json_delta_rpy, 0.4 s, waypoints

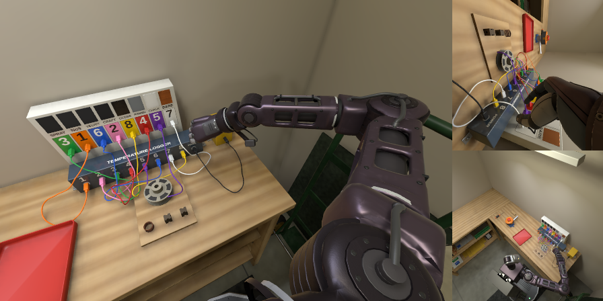R 506 -241 167, 72 -8 -69, 11 99 0, 12, tips 12 22 105, 13 57 105, 6 36 62, -9 34 56, -18 32 50. Base. Head -37 46. Camera 115 -52 551, 56 -42 -72, -60 -80 0

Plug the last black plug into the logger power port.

{"arm": {"position": {"x": -15.7, "y": 3.6, "z": 48.4}, "rotation": {"roll": 0.1, "pitch": 0.1, "yaw": 0.1}, "grip": 0.16, "thumb": {"thumb_x": -0.3, "thumb_y": -0.8, "thumb_z": -0.6}, "index": {"index_x": 0.2, "index_y": 0.1, "index_z": 0.5}, "middle": {"middle_x": 0.0, "middle_y": 0.0, "middle_z": 0.1}, "ring": {"ring_x": 0.0, "ring_y": 0.1, "ring_z": 0.1}, "little": {"little_x": 0.6, "little_y": 0.2, "little_z": -0.6}}, "base": {"forward": 0.1, "left": 0.0, "turn_left": 0.0}}
